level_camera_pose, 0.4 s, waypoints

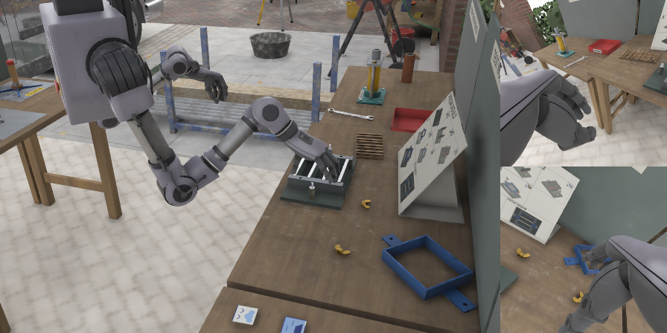R 158 678 1140, 12 99 8, 95 -9 -31, 96, tips 15 -12 123, 26 105 124, 5 106 125, -16 106 122, -40 102 103. L -135 679 1700, 30 92 -24, -72 5 -69, 20, tips 16 -30 124, 22 -65 125, 5 -64 126, -12 -65 122, -32 -65 109. Base. Camera 890, -1 50 87, 100 3 0
R540669535512599508595491469096t500500500i500500500m500500500r500500500l500500500 L466670675530592476428505431020t500500500i500500500m500500500r500500500l500500500 B500500500

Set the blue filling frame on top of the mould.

R539669535512599508595491469096 L466670675530593476428505431020t500500501m500499500l500501500 B499483532
